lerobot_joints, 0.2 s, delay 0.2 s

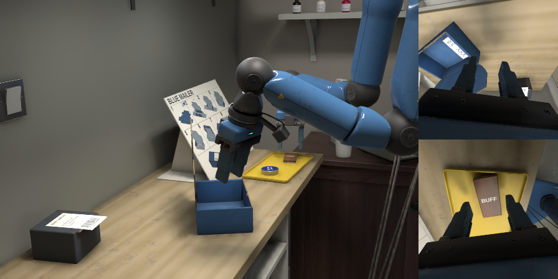R joints 54 5 91 1 -98 -136, 311 -521 55, 0 3 -100, -99 14 0, 60. L joints 3 3 116 12 -104 -35, 485 194 187, 25 -18 -95, 58 81 0, 40. Torso joints 816. Base. Camera 426 1293 541, 9 -97 -25, -100 -8 -3
{"right_j1.pos": 53.7, "right_j2.pos": 4.9, "right_j3.pos": 91.2, "right_j4.pos": 1.4, "right_j5.pos": -97.5, "right_j6.pos": -135.5, "right_grip.pos": 63, "left_j1.pos": 3.2, "left_j2.pos": 2.6, "left_j3.pos": 116.2, "left_j4.pos": 11.6, "left_j5.pos": -104.4, "left_j6.pos": -34.5, "left_grip.pos": 43, "t1.pos": 816.0, "forward.pos": 0.0, "left.pos": 0.0, "turn_left.pos": 0.0}

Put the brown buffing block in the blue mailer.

{"right_j1.pos": 53.6, "right_j2.pos": 4.8, "right_j3.pos": 89.8, "right_j4.pos": 1.4, "right_j5.pos": -96.1, "right_j6.pos": -135.5, "right_grip.pos": 63, "left_j1.pos": 3.2, "left_j2.pos": 2.7, "left_j3.pos": 116.1, "left_j4.pos": 11.7, "left_j5.pos": -104.4, "left_j6.pos": -34.5, "left_grip.pos": 43, "t1.pos": 816.0, "forward.pos": 0.1, "left.pos": 0.1, "turn_left.pos": 0.0}
